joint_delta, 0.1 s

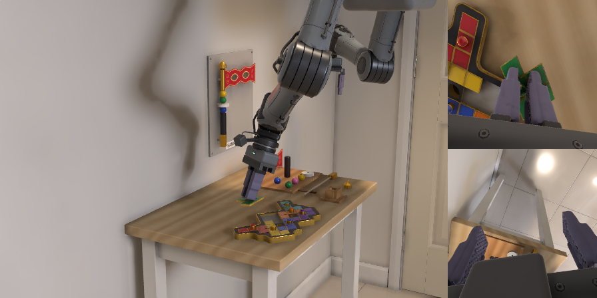R joints 8 -3 46 105 -12 -112 24, 364 -478 1006, 2 8 -100, -85 -53 -6, 94. L joints -6 43 -51 106 -9 -76 -56, 271 265 836, 19 29 -94, 84 -54 0, 13. Torso joints 698. Base. Camera -472 1593 1333, 51 -83 -24, -85 -52 -1

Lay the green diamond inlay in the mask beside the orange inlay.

L470477526502526466542488 B500500500
